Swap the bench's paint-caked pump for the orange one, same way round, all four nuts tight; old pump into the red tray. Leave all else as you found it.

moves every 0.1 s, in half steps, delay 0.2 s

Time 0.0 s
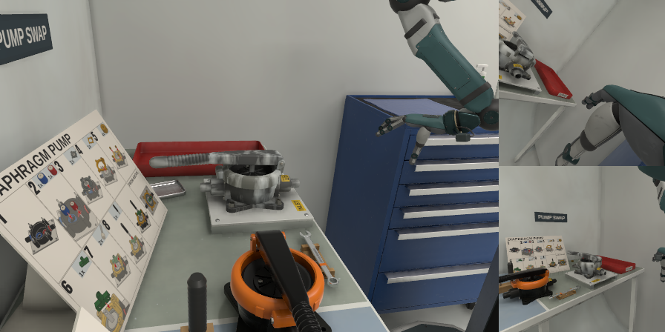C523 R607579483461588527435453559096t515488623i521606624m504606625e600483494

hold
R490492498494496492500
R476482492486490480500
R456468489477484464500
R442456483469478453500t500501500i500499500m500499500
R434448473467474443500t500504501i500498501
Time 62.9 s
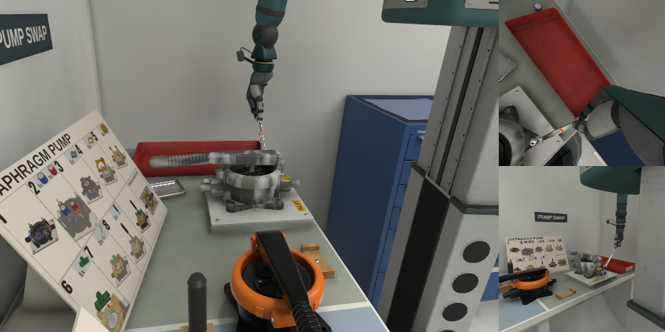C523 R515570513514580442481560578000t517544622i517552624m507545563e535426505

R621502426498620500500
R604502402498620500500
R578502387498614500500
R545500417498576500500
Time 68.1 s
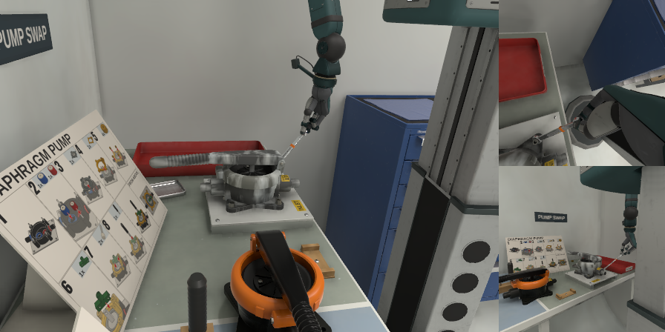C523 R542574498458580457548559564000t516545622i517553624m507545563e541428511

R372502524500376494500
R368502496500376496500
R369502468500376496500
R379506444498382494500
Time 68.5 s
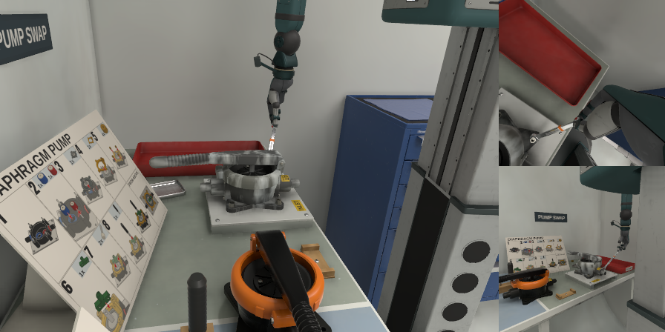C523 R523573509502581442492558581000t516545622i517553624m507545563e536427506

R421506451498420494500
R470502479
R496490502
R496480514500506500500
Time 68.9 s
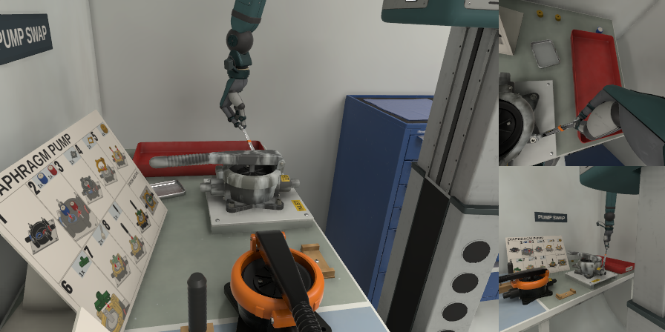C523 R498574502549580466435560546000t516545622i517553624m507545563e524433493

R519480538500540500500
R565488557500584500500
R609494558500612500500
R629496540500620500500
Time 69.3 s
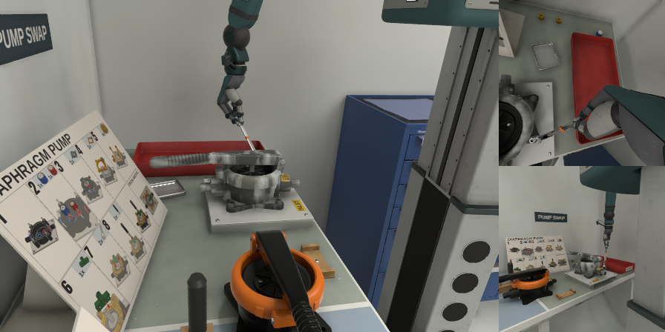C523 R498571505546580461439560551000t516545622i517553624m507545563e525431494

R636498510500620500500
R636500480500620500500
R631502454500620500500
R623504428498620500500
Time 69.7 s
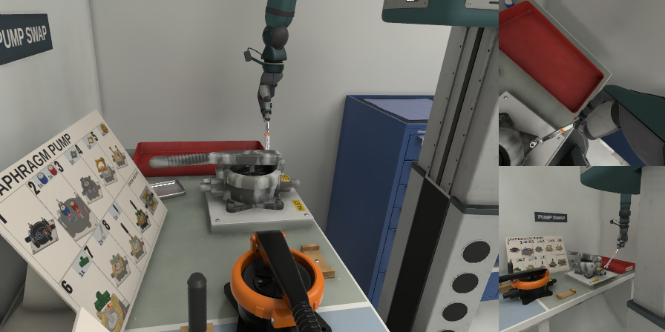C523 R517570513509580441488560579000t516545622i517553624m507545563e538425507

R606502402498620500500
R582500385498616500500
R548500413498580500500
R515498460500536498500
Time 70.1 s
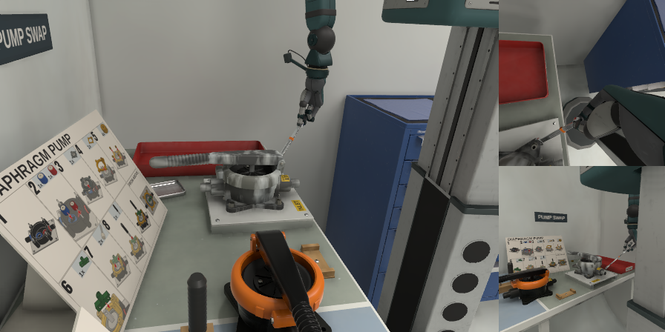C523 R544570500456580459558560555000t516545622i517553624m507545563e545424513

hold
hold
R502502502500498500500
hold
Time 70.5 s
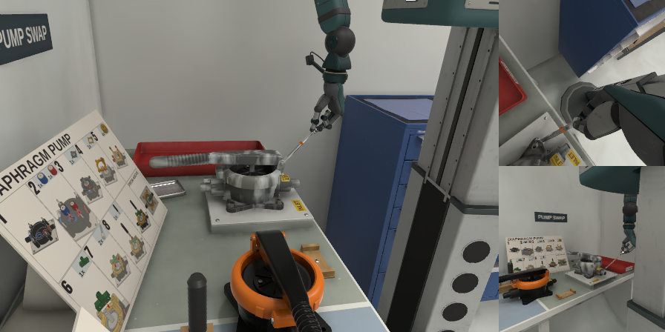C523 R549570490444580478574560530000t516545622i517553624m507545563e539427510

R498504496502500502500
R498514484510502510500
R498524474514504514500
R494524480508502510500
